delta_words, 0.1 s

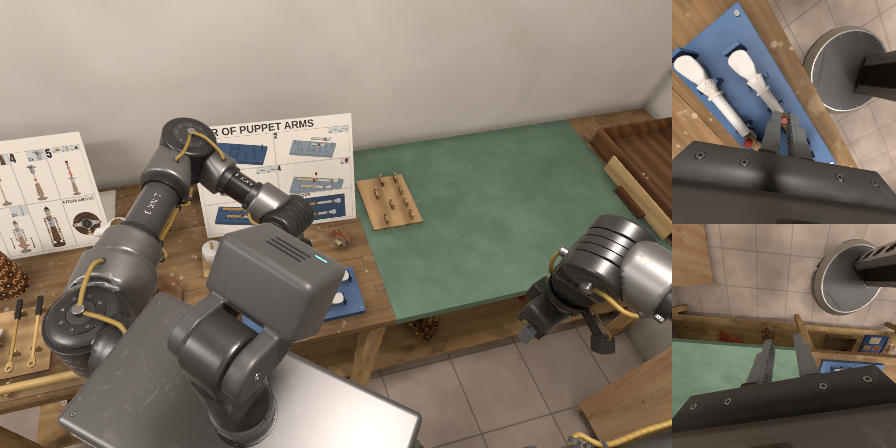R 381 735 335, 0 100 0, -84 0 -54, 28. L -31 985 506, 13 99 -6, -51 1 -86, 11. Base. Camera 1047, 4 80 60, 100 -5 0

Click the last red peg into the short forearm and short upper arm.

R right 0 L left 3 down 3 near 3 tipnear 1 close 11 B500500500
